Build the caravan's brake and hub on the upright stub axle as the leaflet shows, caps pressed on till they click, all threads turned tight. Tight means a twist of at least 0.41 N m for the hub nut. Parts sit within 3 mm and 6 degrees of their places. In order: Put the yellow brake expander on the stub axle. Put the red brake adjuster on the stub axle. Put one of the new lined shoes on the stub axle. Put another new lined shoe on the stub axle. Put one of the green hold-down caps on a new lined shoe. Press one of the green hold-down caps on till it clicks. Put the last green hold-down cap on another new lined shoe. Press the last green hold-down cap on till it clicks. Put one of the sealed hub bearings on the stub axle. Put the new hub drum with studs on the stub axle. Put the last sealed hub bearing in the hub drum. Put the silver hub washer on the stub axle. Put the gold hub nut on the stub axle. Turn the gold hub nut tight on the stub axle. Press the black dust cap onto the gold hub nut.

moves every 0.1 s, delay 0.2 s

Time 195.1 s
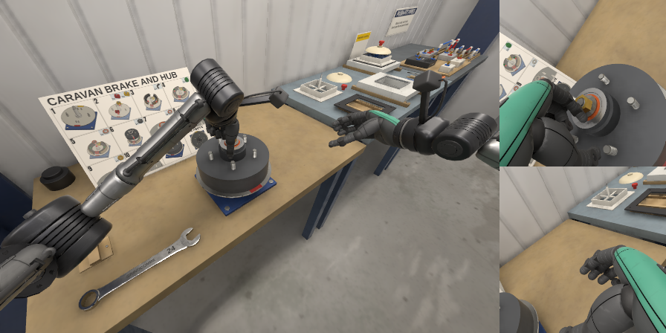C544 R552567356424557531538500593075t515502625i521591625m504592626r488592622l472593608e623550246 L484576351497600502514502401022t515481624i516432625m507456574r490460566l478461559e425571288 E500536

L515501516i499489501
L522501507i500490501
L523500497
L516500487i502502500
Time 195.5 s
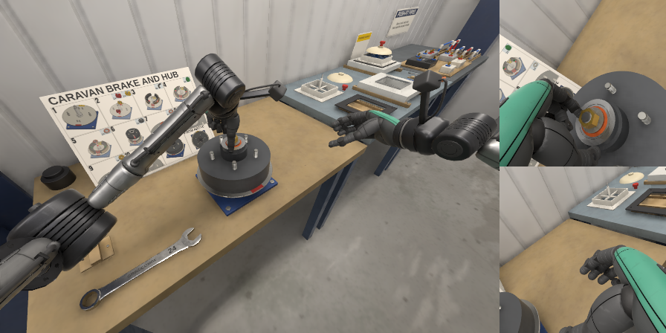C544 R552567355424558531538500593075t515502625i521591625m504592626r488592622l472593608e624550245 L486576357497600501515502401027t515481624i513421625m507456574r490460566l478461559e428568290 E500536

L506499482i501505500
L494499483i501505500
L487500488i500505500e486503495
L489500494i499503500
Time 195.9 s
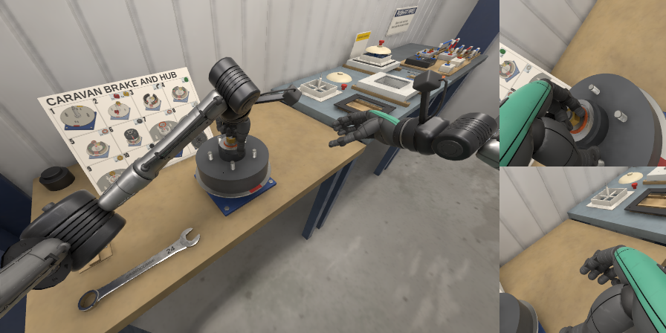C544 R552567356424557531538500593075t515502625i521591625m504592626r488592622l472593608e623550245 L490576352497600502514502401027t515481624i515422625m507456574r490460566l478461559e431569290 E500536

hold
hold
Li499498500
L498500501i499497500
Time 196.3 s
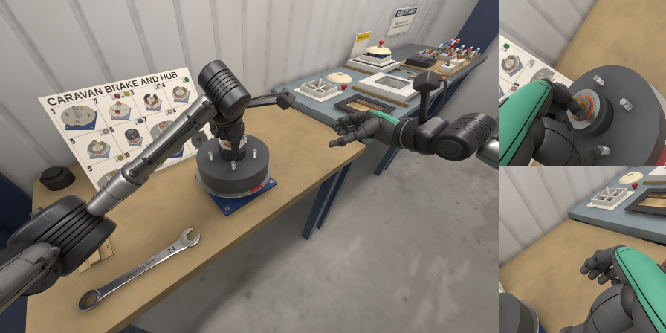C544 R552567356424557531538500593075t515502625i521591625m504592626r488592622l472593608e623550245 L487576350497600502514502401023t515481624i515429625m507456574r490460566l478461559e427570289 E500536

L491500503i499496500
L485500507i499495500
L486500513
L494500518i499492501
L505500519i499490501
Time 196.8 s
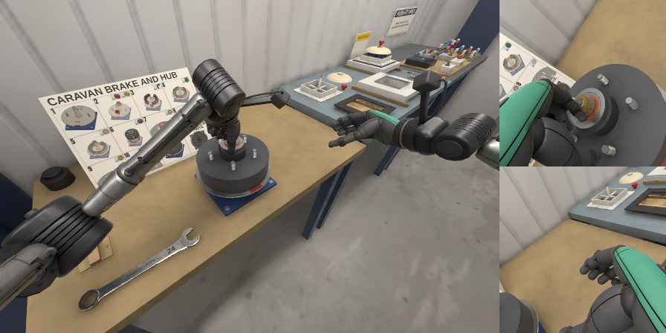C544 R552567356424557531538500593075t515502625i521591625m504592626r488592622l472593608e623550246 L484576351497600502514502401022t515481624i515431624m507456574r490460566l478461559e425570288 E500536

L515501515i500491501
L521500505
L521500495
L513500487i501503500
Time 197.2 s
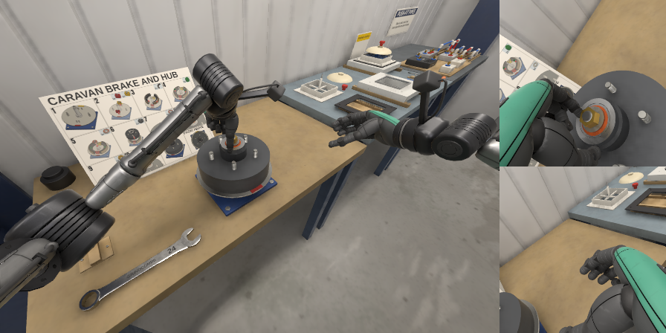C544 R552567355424558531538501593075t515502625i521591625m504592626r488592622l472593608e623550245 L485576357497600501515502401027t515481624i513420625m507457574r490460566l478461559e428568290 E500536

L505500483i501504500
L494500484i501505500
L486500487i500505500
L481499495i499505500
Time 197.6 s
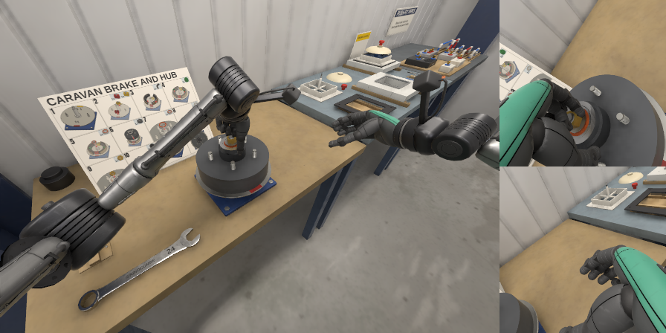C544 R552567356424557531538501593075t515502625i521591625m504592626r488592622l472593608e623550245 L491576353497600502514502401027t515481624i515420626m507457574r490460566l478461559e431569290 E500536

L480499504i498501500
L485500513i498498500
L492500519i498495500
L504500519i498492501
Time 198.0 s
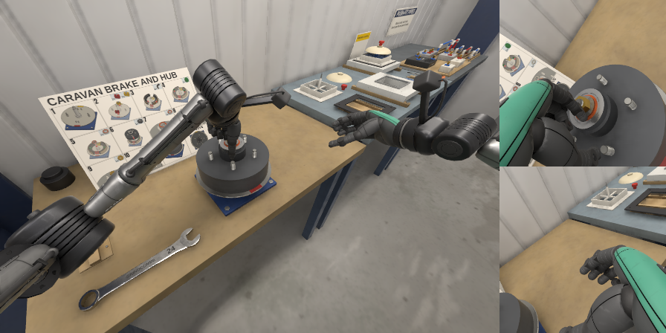C544 R552567356424557531538500593075t515502625i521591625m504592626r488592622l472593608e623550246 L485576351497600502514502401022t515481624i516431625m507457574r490460566l478461559e426571288 E500536

L514501516i499489501e511492508
L522501507i499489501
L524500497
L516499487i502502500
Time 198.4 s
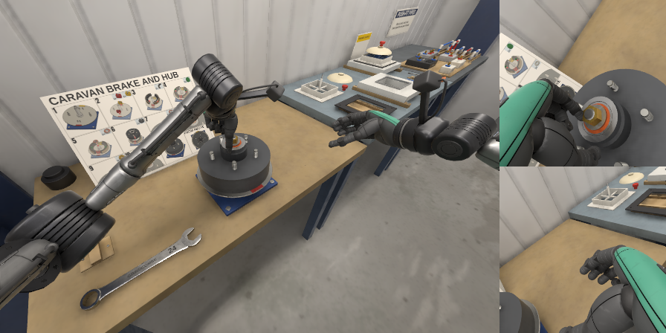C544 R552567356424558531538500593075t515502625i521591625m504592626r488592622l472593608e624550246 L485576357497600501515502401026t515481624i513423626m507456574r490460566l478461559e428568290 E500536

L506499482i502505500
L494500483i501505500
L486500487i500506499
L480500496i499505499
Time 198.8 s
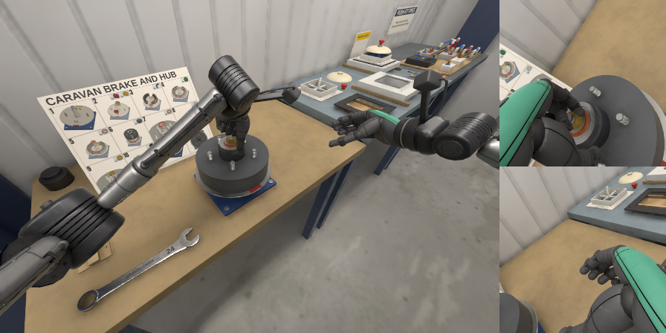C544 R552567355424557531538501593075t515502625i521591625m504592626r488592622l472593608e623550245 L490576353497600502514502401028t515481624i515420626m507456574r490460566l478461559e430569290 E500536

L479500505i498502500
L485499513
L493500518i498496501
L504500518i499492501
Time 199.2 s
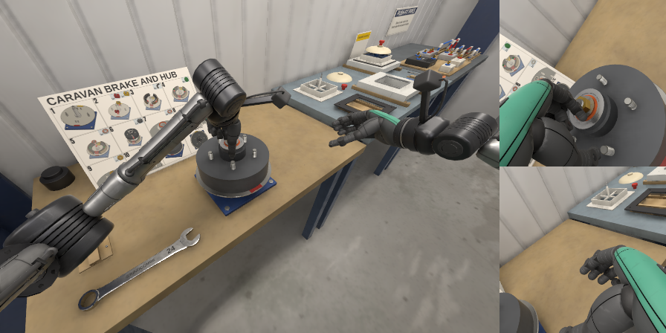C544 R552567356424557531538500593075t515502625i521591625m504592626r488592622l472593608e623550246 L484576351497600502514502401022t515481624i516432625m507456574r490460566l478461559e425570288 E500536

L514501515i499489501
L522501508i499486502
L528500500i500489501
L521500489
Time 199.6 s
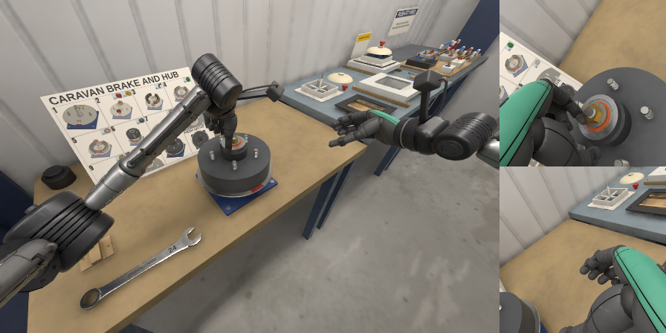C544 R552566356424558531538500593075t515502625i521591625m504592626r488592622l472593608e624550246 L485576357497600501516502401025t515481624i514425625m507456574r490460566l478461559e430568291 E500536

L508499482i502505500
L494499483i501506500
L485500488i501506499e485503495
L481500497
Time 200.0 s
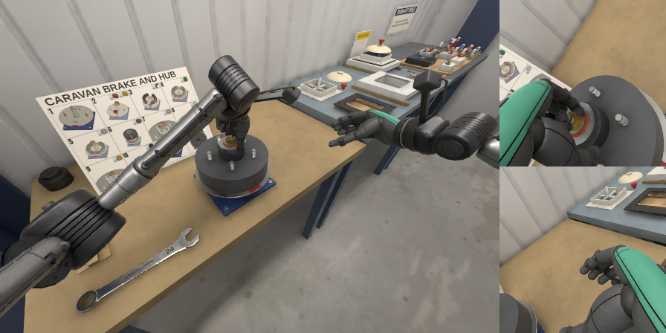C544 R552567355424557531538501593075t515502625i521591625m504592626r488592622l472593608e622550245 L490576352497600502515502401027t515481624i515421626m507456574r490460566l478461559e429570289 E500536

L480500505i498501499
L486500512i498498500
L494500518i498494501
L505500518i499493502
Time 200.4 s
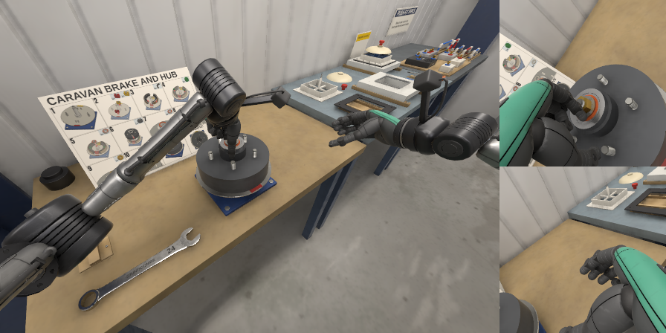C544 R552567356424557531538500593075t515502625i521591625m504592626r488592622l472593608e623550245 L485576351497600502514502401022t515481624i516431624m507457574r490460566l478461559e425570288 E500536

L513501516i499489502
L515501512i499483503
Li498477503
Li498473503
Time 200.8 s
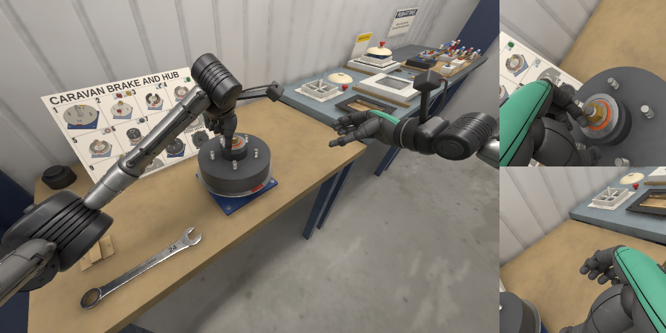C544 R552566356424558531538500593075t515502625i521591625m504592626r488592622l472593608e624550247 L484576357497600501516502401017t515481624i516441622m507457574r490460566l478461559e428568291 E500536

Li498470503
Li498467503
Li499464502
Li499461502
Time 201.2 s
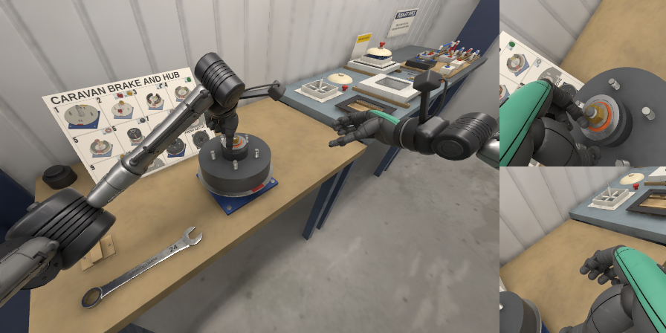C544 R552566356424558531538500593075t515502625i521591625m504592626r488592622l472593608e624550247 L484576357496600501517502401017t515481624i516441622m507457574r490460566l478461559e428568291 E500536

Li499458501
Li500458499
Li501460498
hold
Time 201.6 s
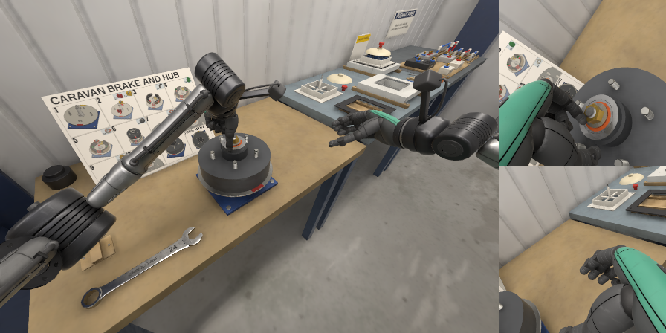C544 R552566356424558531538500593075t515502625i521591625m504592626r488592622l472593608e624551247 L484576357496600501517502402021t515481624i515434625m507456574r490460566l478461559e429568291 E500536

L514502510i502461497
L508502500i503461497
L500503489i503462497
L494502496
